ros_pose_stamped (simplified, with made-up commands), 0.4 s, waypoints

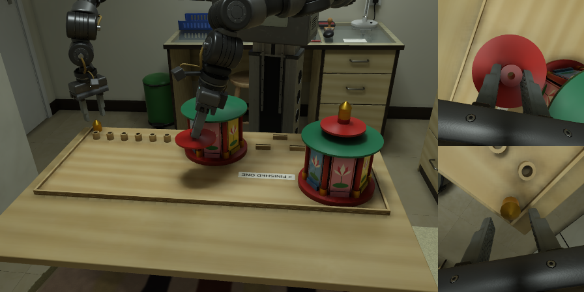R 571 -411 64, 0 0 -100, 94 -35 0, 46. L 708 39 154, 15 -31 -94, -91 -42 -1, 27. Base. Camera 1472 455 595, -79 -37 -49, -40 91 -4
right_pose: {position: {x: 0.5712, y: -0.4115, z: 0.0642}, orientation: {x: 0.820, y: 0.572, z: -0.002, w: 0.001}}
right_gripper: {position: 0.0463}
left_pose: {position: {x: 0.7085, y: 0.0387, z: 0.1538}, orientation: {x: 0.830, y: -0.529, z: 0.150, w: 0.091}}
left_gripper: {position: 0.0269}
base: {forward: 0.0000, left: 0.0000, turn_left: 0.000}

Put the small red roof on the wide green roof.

left_pose: {position: {x: 0.6571, y: 0.0313, z: 0.2378}, orientation: {x: 0.831, y: -0.529, z: 0.147, w: 0.093}}
left_gripper: {position: 0.0002}
base: {forward: -0.0001, left: 0.0000, turn_left: 0.000}
